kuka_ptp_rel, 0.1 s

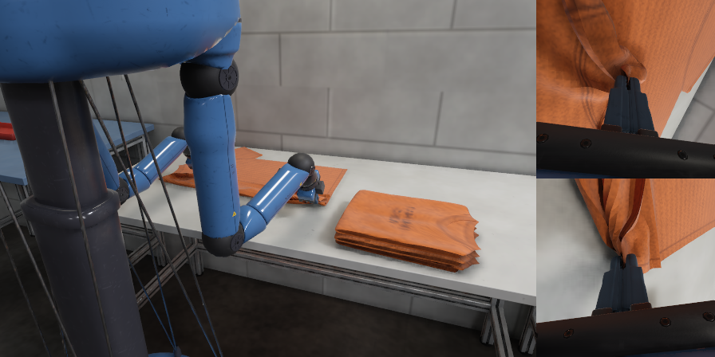R joints 18 -6 117 12 -72 72, 515 -310 29, 64 1 -77, 77 1 64, 4. L joints -9 8 102 -7 -71 -80, 618 152 43, 64 1 -77, 77 0 64, 2. Torso joints 627. Base. Camera -589 -615 599, 85 36 -40, 38 -93 -3

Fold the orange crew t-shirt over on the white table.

R: PTP_REL {A1 -0.31, A2 0.43, A3 0.16, A4 -0.70, A5 -1.06, A6 0.41}
R: GRIP(1.4)
L: PTP_REL {A1 0.27, A2 1.09, A3 -0.59, A4 0.53, A5 -1.59, A6 -0.33}
L: GRIP(0.0)
